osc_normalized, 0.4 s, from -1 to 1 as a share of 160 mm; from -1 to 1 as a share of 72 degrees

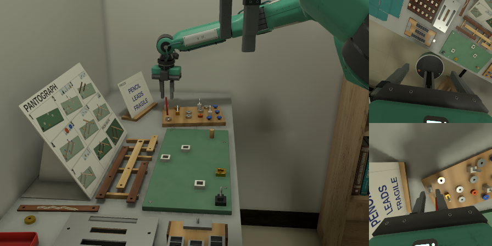R 486 -717 860, 0 -2 -100, -92 40 0, 27. L 493 73 1237, 0 0 -100, 0 -100 0, 110. Base. Camera 723 699 1361, -20 -90 -40, -98 21 0

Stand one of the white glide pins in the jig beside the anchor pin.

[0.024, 0.002, -0.087, 0.001, 0.001, 0.007, 0.51, 0.000, 0.000, 0.000, 0.000, 0.000, 0.000, -1.00, 0.000, 0.000, 0.000]
